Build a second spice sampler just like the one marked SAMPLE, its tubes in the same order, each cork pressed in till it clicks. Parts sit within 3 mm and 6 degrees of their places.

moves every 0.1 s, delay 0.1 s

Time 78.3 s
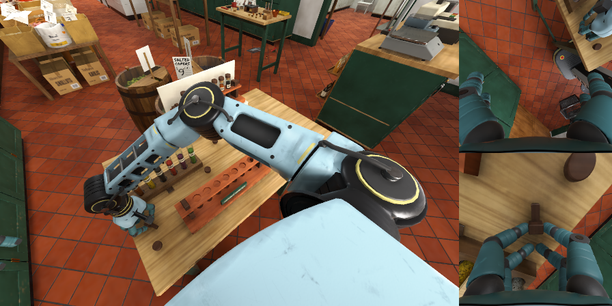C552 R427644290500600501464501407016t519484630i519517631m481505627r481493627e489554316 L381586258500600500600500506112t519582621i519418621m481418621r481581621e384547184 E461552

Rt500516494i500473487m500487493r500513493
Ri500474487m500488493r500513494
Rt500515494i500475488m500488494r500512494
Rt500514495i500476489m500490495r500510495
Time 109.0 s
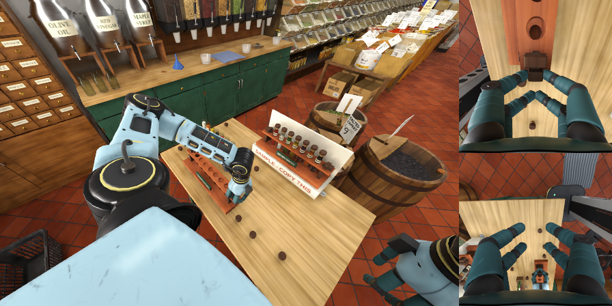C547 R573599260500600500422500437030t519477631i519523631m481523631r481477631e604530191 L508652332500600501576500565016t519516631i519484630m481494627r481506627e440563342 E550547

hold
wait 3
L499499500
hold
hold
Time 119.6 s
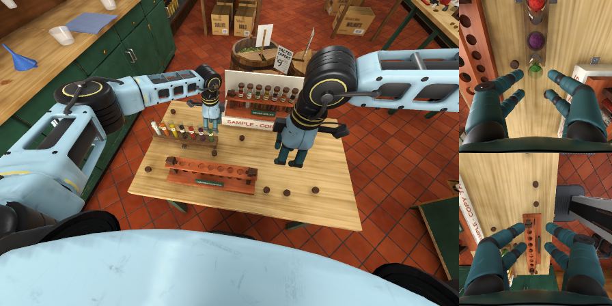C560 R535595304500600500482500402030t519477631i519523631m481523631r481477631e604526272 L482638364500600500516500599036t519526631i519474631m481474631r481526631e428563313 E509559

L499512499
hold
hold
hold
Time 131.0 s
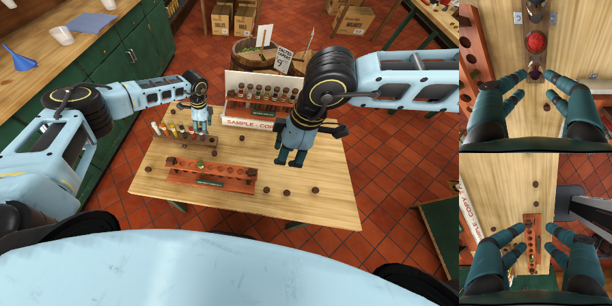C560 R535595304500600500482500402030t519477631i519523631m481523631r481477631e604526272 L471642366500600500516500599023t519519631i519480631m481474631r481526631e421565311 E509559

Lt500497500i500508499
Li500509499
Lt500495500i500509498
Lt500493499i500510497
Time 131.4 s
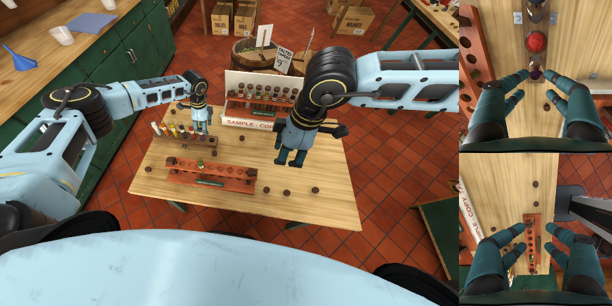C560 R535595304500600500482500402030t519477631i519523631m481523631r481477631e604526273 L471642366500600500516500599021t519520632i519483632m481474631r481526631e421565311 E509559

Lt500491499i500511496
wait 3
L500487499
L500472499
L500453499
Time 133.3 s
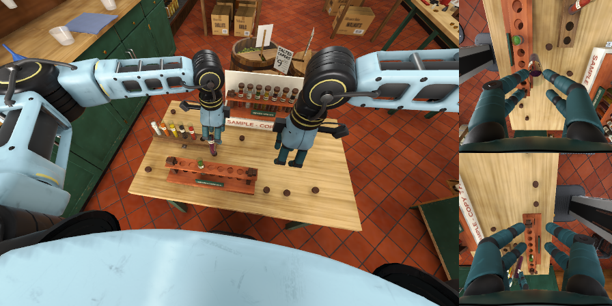C560 R535595304500600500482500402030t519477631i519523631m481523631r481477631e604526273 L488610330500600500516500599020t519518633i519482632m481474631r481526631e415551310 E509559

L512526473
L505527487
L501521495
L500512497500500500500
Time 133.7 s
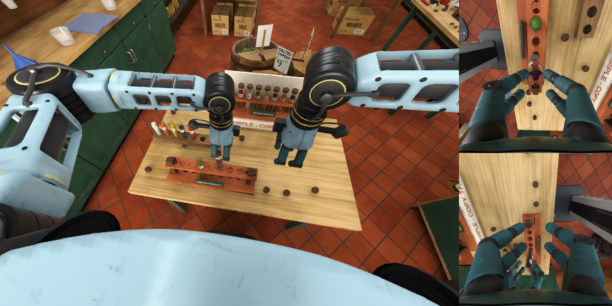C560 R535595304500600500482500402030t519477631i519523631m481523631r481477631e603526273 L494617320500600498516502599020t519519633i519482632m481474631r481526631e418554312 E509559

L500506498
hold
hold
hold
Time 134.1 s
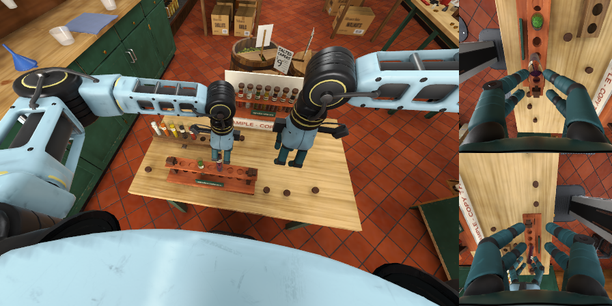C560 R535595304500600500482500402030t519477631i519523631m481523631r481477631e604526273 L494620319500600498516502599020t519519633i519482632m481474631r481526631e419556311 E509559

L500500501501500500500
L500500503503500500500
L500501503
hold
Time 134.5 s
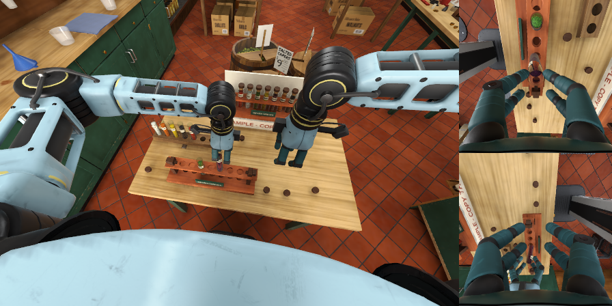C560 R535595304500600500482500402030t519477631i519523631m481523631r481477631e604526273 L494620319500600499516501599020t519519633i519482632m481474631r481526631e419556311 E509559

L500501499
L500501499
L500503499
L500505499
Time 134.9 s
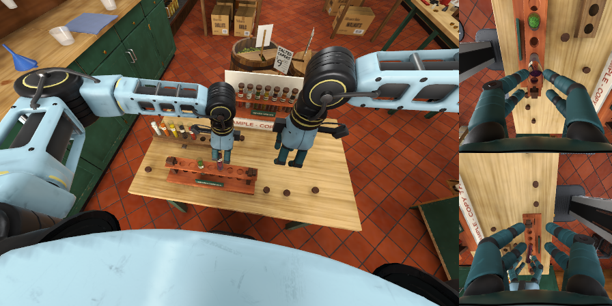C560 R535595304500600500482500402030t519477631i519523631m481523631r481477631e604526273 L494621320500600500516500599020t519518633i519482632m481474631r481526631e419556312 E509559

L500509499
L500511499
L500509499
hold
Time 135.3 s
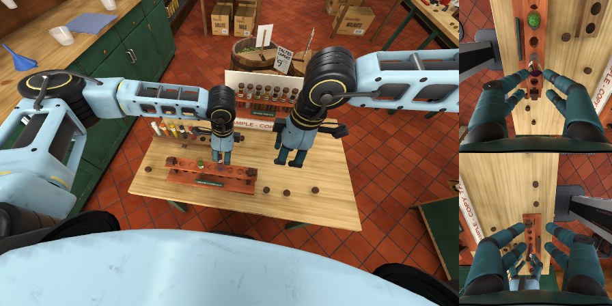C560 R535595304500600500482500402030t519477631i519523631m481523631r481477631e604526273 L494623320500600500516500599020t519519633i519482632m481474631r481526631e419557311 E509559

hold
hold
hold
L499509499
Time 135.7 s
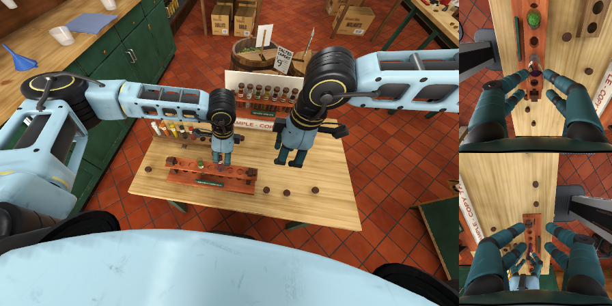C560 R535595304500600500482500402030t519477631i519523631m481523631r481477631e604526273 L494624320500600500516500599020t519519633i519482632m481474631r481526631e419558311 E509559

L499520499
L499530499
L500534498
L500531498
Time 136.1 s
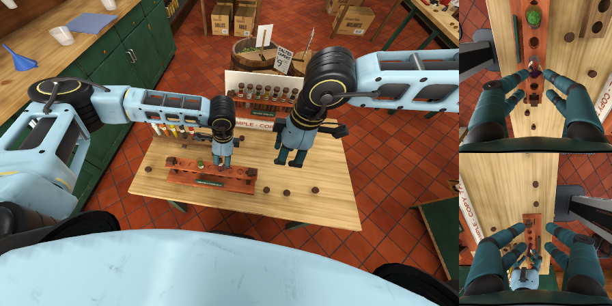C560 R535595304500600500482500402030t519477631i519523631m481523631r481477631e604526273 L494631320500600500516500599020t519519633i519482632m481474631r481526631e420560311 E509559

L500526498
L500518497
L499512497
L499507497
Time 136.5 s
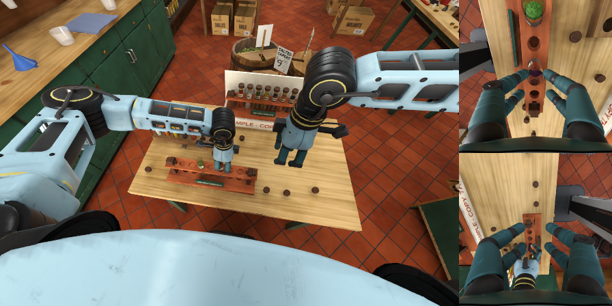C560 R535595304500600500482500402030t519477631i519523631m481523631r481477631e604526273 L494640320500600500516500599020t519518633i519482632m481474631r481526631e421565311 E509559

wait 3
Lt500500499i500502499
Li500501500
Lt500501500i500499500m500499500r500501500
L500498499t500503500i500497500m500496500r500504500
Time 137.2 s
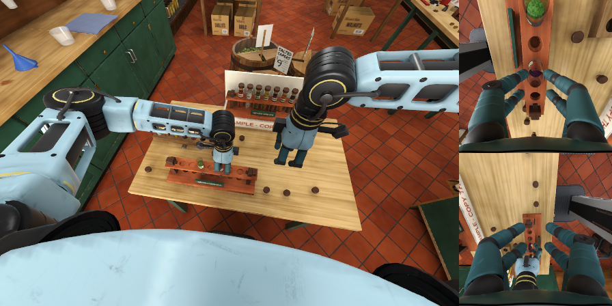C560 R535595304500600500482500402030t519477631i519523631m481523631r481477631e604526273 L494640319500600501516500599022t519520632i519481632m481474631r481526631e421565311 E509559

L500487499t500505500i500495500m500494500r500506500
L498474502t500510499i500490499m500495500r500505500e494487501
L489467514t500506499i500494499m500499500r500501500e489480500
L479467528t500502499m500504500r500496500
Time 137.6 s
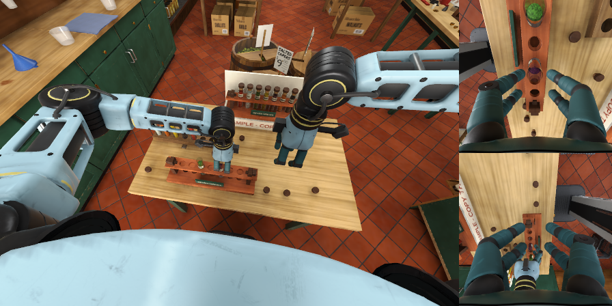C560 R535595304500600500482500402030t519477631i519523631m481523631r481477631e603526273 L494636320500600501516499599035t519526632i519475632m481469631r481531631e420564311 E509559

L469475541i500500499m500505500
L463484550r500496500
L459491554t500499500
L458495556500500500500
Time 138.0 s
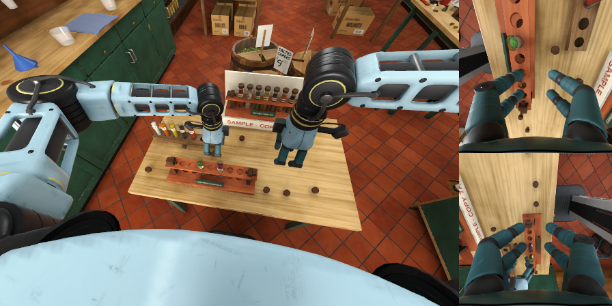C560 R535595304500600500482500402030t519477631i519523631m481523631r481477631e604526273 L485629333500600500516500599037t519527631i519474631m481473631r481527631e414558310 E509559

L458496556
L458496556
L458498556
L459501554
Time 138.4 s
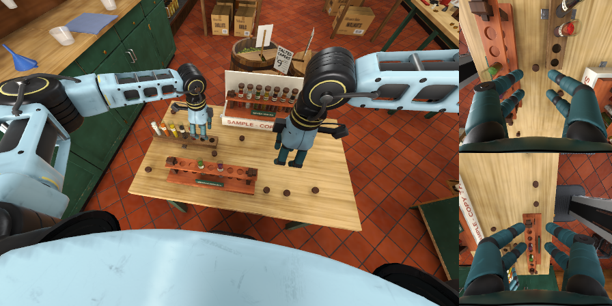C560 R535595304500600500482500402030t519477631i519523631m481523631r481477631e604526273 L472627351500600499516501599036t519526631i519474631m481474631r481526631e410557308 E509559

L465508546
L473514535
L484516521
L492514510
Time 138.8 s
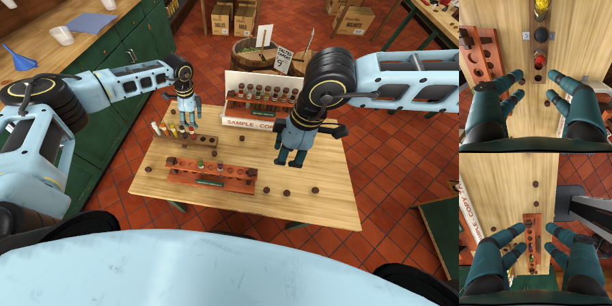C560 R535595304500600500482500402030t519477631i519523631m481523631r481477631e604526272 L460631366501600499516501599036t519526631i519474631m481474631r481526631e413559308 E509559

L498510503
hold
hold
hold
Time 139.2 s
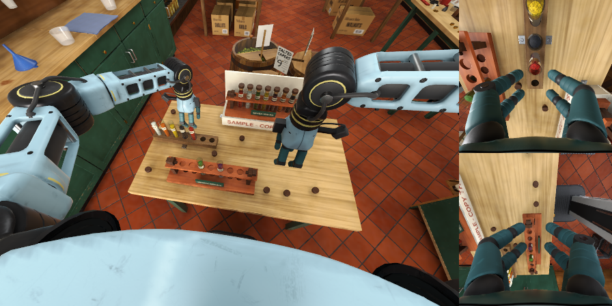C560 R535595304500600500482500402030t519477631i519523631m481523631r481477631e604526273 L459633368500600500516500599036t519526631i519474631m481474631r481526631e413560309 E509559

hold
L501506498
L501512497
L501518497
L501521497
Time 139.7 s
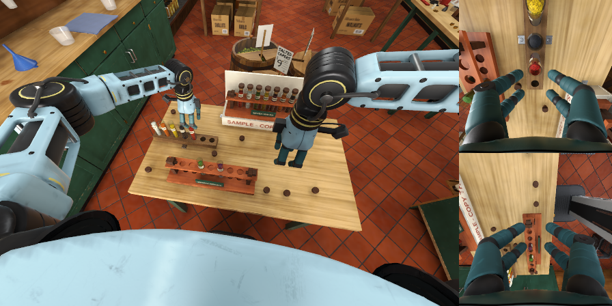C560 R535595304500600500482500402030t519477631i519523631m481523631r481477631e604526273 L460635367500600500516500599036t519526631i519474631m481474631r481526631e414561309 E509559

L501519498
L501515498500499500500
hold
L500504498
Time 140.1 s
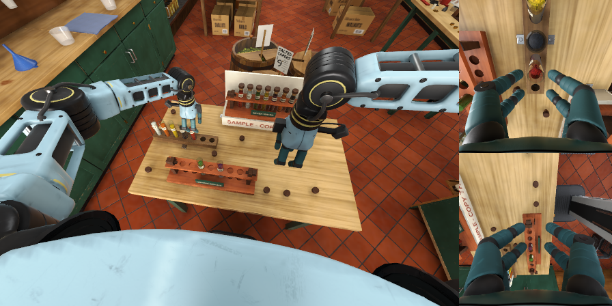C560 R535595304500600500482500402030t519477631i519523631m481523631r481477631e604526273 L460641367500600500516500599036t519526631i519474631m481474631r481526631e415563309 E509559

L500501499500500500500
hold
hold
hold
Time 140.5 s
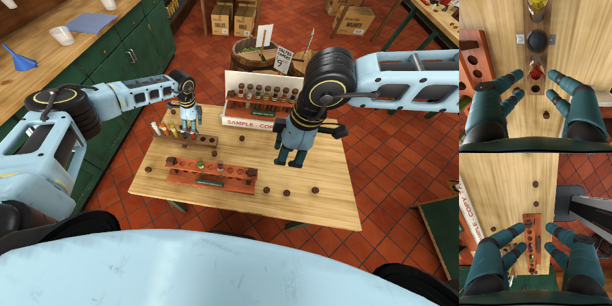C560 R535595304500600500482500402030t519477631i519523631m481523631r481477631e604526273 L460642367500600500516500599036t519526631i519474631m481474631r481526631e415564309 E509559

Lt500492500i500507501
hold
Li500507500
Li500507499
Li500506499
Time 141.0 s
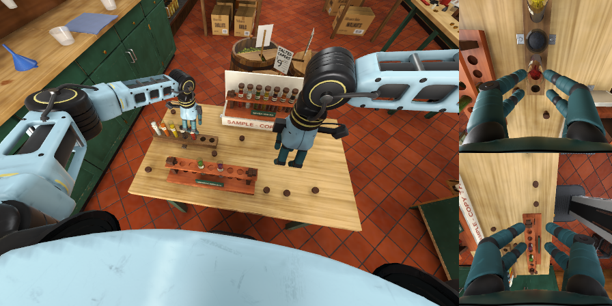C560 R535595304500600500482500402030t519477631i519523631m481523631r481477631e604526273 L460642367500600500516500599024t519519631i519479632m481474631r481526631e415564309 E509559

Lt500498499i500509499
Lt500497499i500509498
Lt500495498i500510498
Lt500494498i500511497
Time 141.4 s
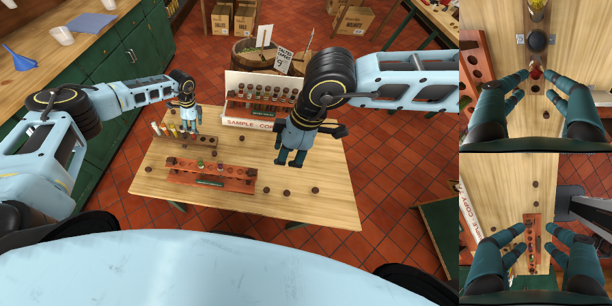C560 R535595304500600500482500402030t519477631i519523631m481523631r481477631e604526273 L460642367500600500516500599021t519520631i519483632m481474631r481526631e415564309 E509559

Lt500492497i500511496
Lt500491497
hold
hold
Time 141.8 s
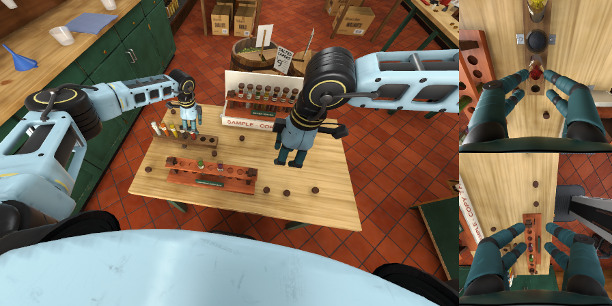C560 R535595304500600500482500402030t519477631i519523631m481523631r481477631e604526273 L460642367500600500516500599020t519519631i519483632m481474631r481526631e415564309 E509559

L500486499
L500471499
L500452499
L500440496
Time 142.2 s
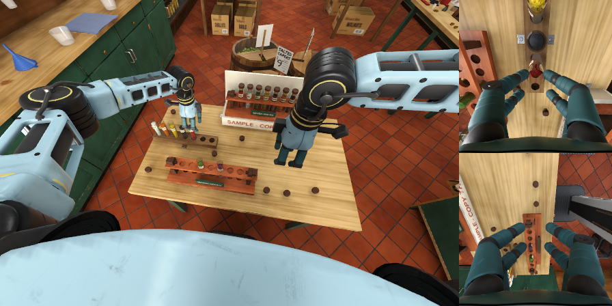C560 R535595304500600500482500402030t519477631i519523631m481523631r481477631e604526272 L460638367500600500516500599020t519519631i519483632m481474631r481526631e415563309 E509559

L498439483
L496446466498500500500
L494459449e465480481
L493469438
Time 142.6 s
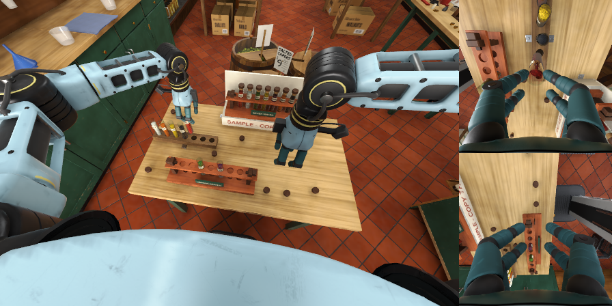C560 R535595304500600500482500402030t519477631i519523631m481523631r481477631e604526272 L459620362500600500516500599020t519519631i519483632m481474631r481526631e408555307 E509559

L493477432497500501500
L493481429
L493489428496500501500
L493497432
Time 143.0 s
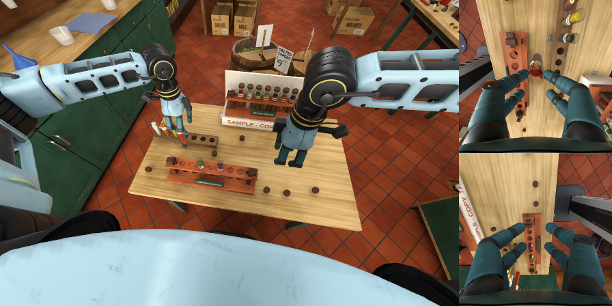C560 R535595304500600500482500402030t519477631i519523631m481523631r481477631e604526273 L457612341500600499515501599020t519519631i519483632m481474631r481526631e396551299 E509559

L495512448
L497524468497500500500
L499527485
L500522494
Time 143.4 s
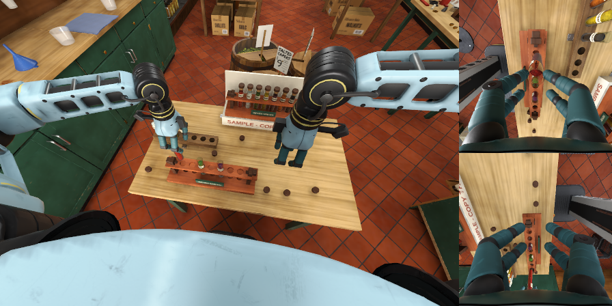C560 R536595304500600500482500402030t519477631i519523631m481523631r481477631e604526273 L455616326499600497515503599020t519519631i519483632m481474631r481526631e389552292 E509559

L501513498
L501506498
hold
L500500498
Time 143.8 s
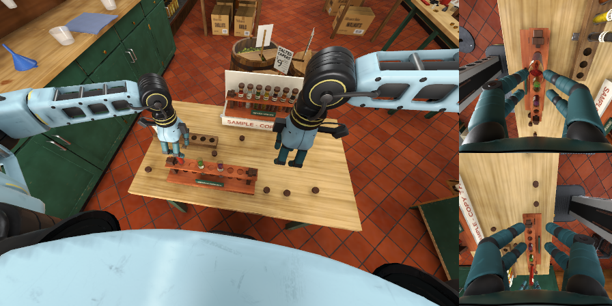C560 R535595304500600500482500402030t519477631i519523631m481523631r481477631e604526273 L455620325500600496515504599020t519519631i519483632m481474631r481526631e389554291 E509559

hold
hold
hold
L500500500
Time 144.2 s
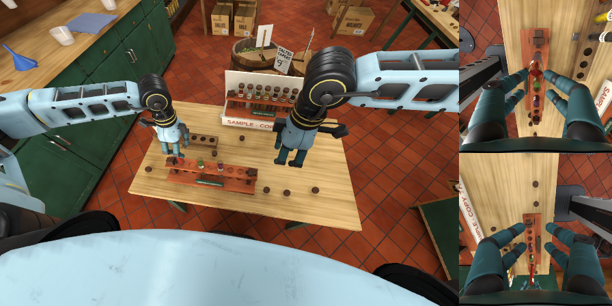C560 R535595304500600500482500402030t519477631i519523631m481523631r481477631e604526273 L455620325500600496515504599020t519519631i519483632m481474631r481526631e389554291 E509559

L499500501500499500500
L499501501
hold
L500503499
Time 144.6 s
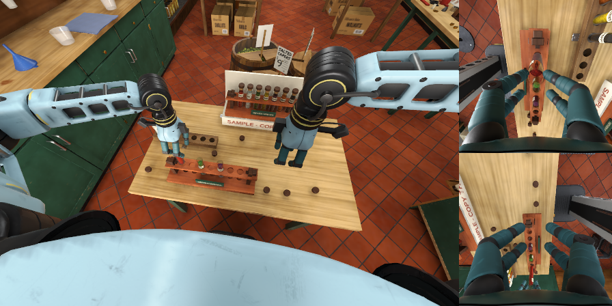C560 R535595304500600500482500402030t519477631i519523631m481523631r481477631e604526273 L455621326500600495515505599020t519519631i519483632m481474631r481526631e389554291 E509559

L501505499
L501509499
L501511499
hold
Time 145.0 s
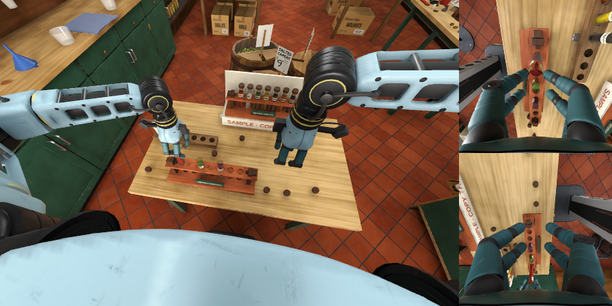C560 R535595304500600500482500402030t519477631i519523631m481523631r481477631e604526273 L455623326500600495515505599020t519519631i519483632m481474631r481526631e389555292 E509559

L500504499
hold
L500500498
hold
hold
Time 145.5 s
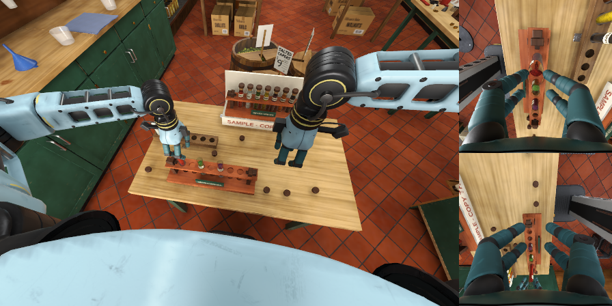C560 R535595304500600500482500402030t519477631i519523631m481523631r481477631e604526273 L455625326500600495515504599020t519519631i519483632m481474631r481526631e389555292 E509559

hold
L500510499
L500520499e504503504
L500530499
L500533499
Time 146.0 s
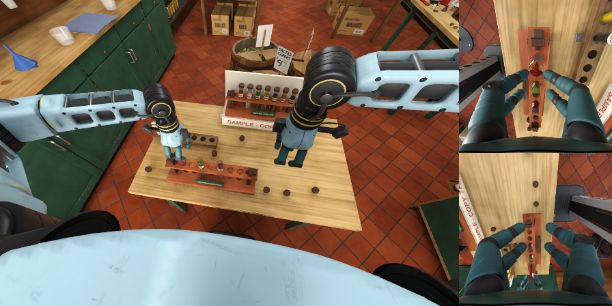C560 R535595304500600500482500402030t519477631i519523631m481523631r481477631e604526273 L455629326500600495515505599020t519519631i519483632m481474631r481526631e390556292 E509559

L501531499
L500526499
L501518499
L501512498
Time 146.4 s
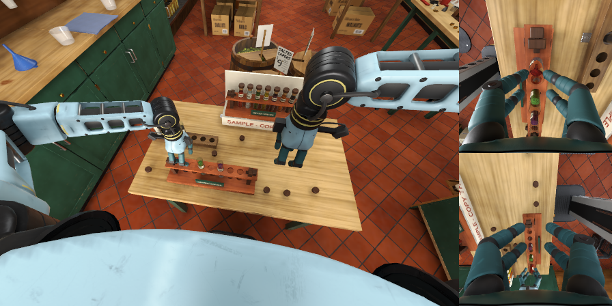C560 R535595304500600500482500402030t519477631i519523631m481523631r481477631e604526273 L455638326500600495515505599020t519519631i519483632m481474631r481526631e391559293 E509559

L501506498
hold
hold
hold
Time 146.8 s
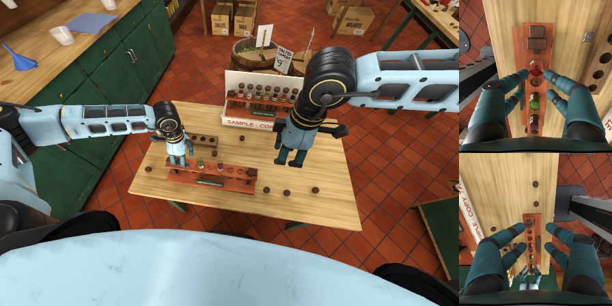C560 R535595304500600500482500402030t519477631i519523631m481523631r481477631e604526273 L455641326500600495515505599020t519519631i519483632m481474631r481526631e392560294 E509559

R511500499 L500500499t500500501i500502499
R524500500 Lt500500501i500501500
R540499501 Lt500501500i500499500m500499500r500501500
R551499501 L501497499t500502499i500497500m500496500r500504500
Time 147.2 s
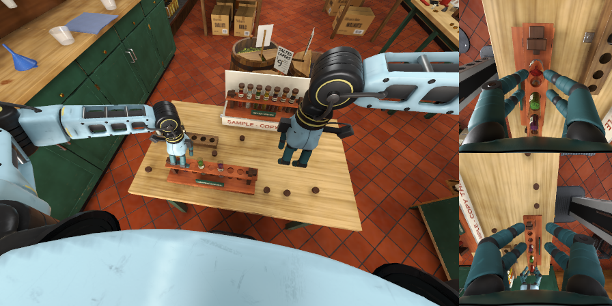C560 R541595305500600500482500402030t519477631i519523631m481523631r481477631e608527269 L455641326500600495515504599022t519520632i519481632m481474631r481526631e392560294 E509559

R558500501 L501487499t500504499i500496500
R559500501 L500475501m500501500r500499500
R553500501 L498467513501500500500t500504500i500495499
R544499501 L495465529i500495499
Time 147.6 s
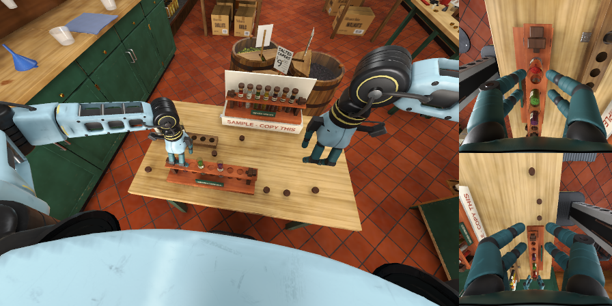C560 R557595305499600500483500402030t519477631i519523631m481523631r481477631e616532259 L455636326500600496515504599029t519523631i519478632m481472631r481528631e391559293 E509559

R529500500 L493472545501501500500
L491481556502501500500t500501500
L491489562
L490494564e525498522
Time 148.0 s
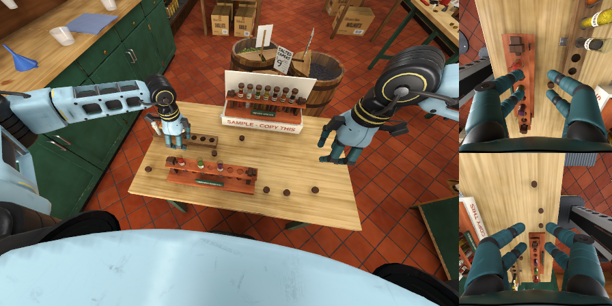C560 R566595306500600500483500402030t519477631i519523631m481523631r481477631e620535252 L453628340500600497515503599036t519525631i519474631m481474631r481526631e393556296 E509559

R500499499 L490497564502500500500e529500523
L490500563503501500500e531502522
L491507553e531504521
L493514540503500500500
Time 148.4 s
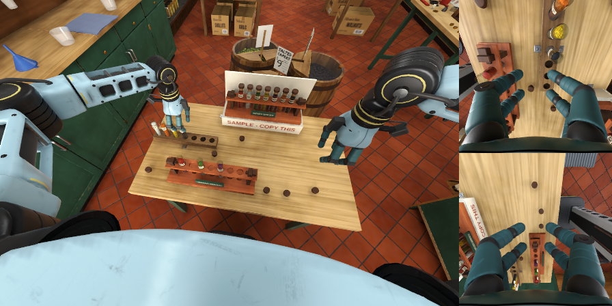C560 R566596306500600500483500402030t519477631i519523631m481523631r481477631e620535252 L450628361500600497516502599036t519526631i519473631m481474631r481526631e402557303 E509559

L495516524503500500500
L497514512
L498510504
hold
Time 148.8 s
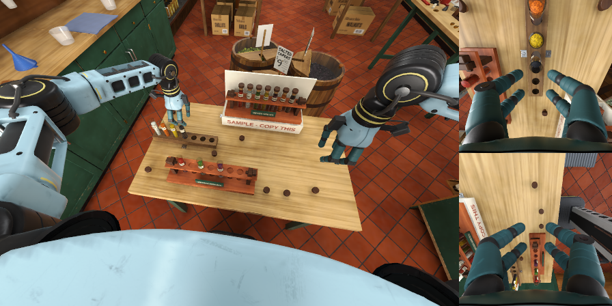C560 R566595306500600500482500402030t519477631i519523631m481523631r481477631e620535251 L449632369501600499516501599036t519526631i519473631m481474631r481526631e408558306 E509559

L500502499
hold
hold
hold
L500506498
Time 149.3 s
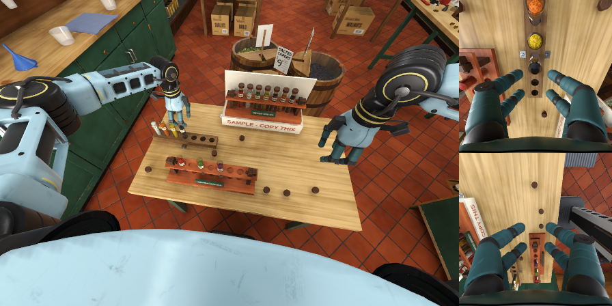C560 R566595306500600500482500402030t519477631i519523631m481523631r481477631e620535251 L449633369500600500516500599036t519526631i519473631m481474631r481526631e408559307 E509559

L500512498
L500519498500500501500
L500521498
L500519498
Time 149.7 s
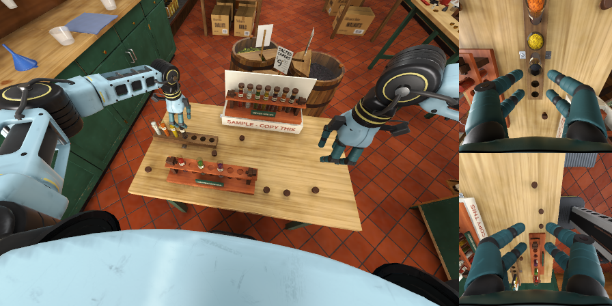C560 R566595306500600500482500402030t519477631i519523631m481523631r481477631e620535251 L449636369500600500516500599036t519526631i519473631m481474631r481526631e409560307 E509559

L500515498
L500509498
hold
L500501499
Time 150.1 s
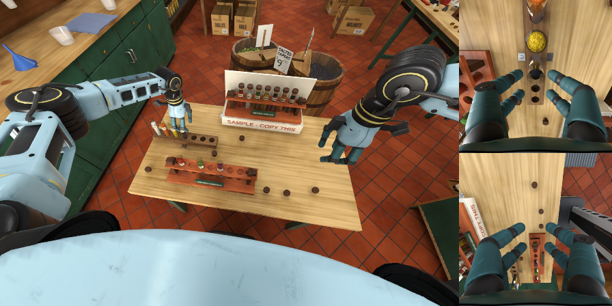C560 R566595306500600500482500402030t519477631i519523631m481523631r481477631e620535251 L449642369500600500516500599036t519526631i519473631m481474631r481526631e410562307 E509559

hold
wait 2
Lt500493500i500507500
hold
Li500507500
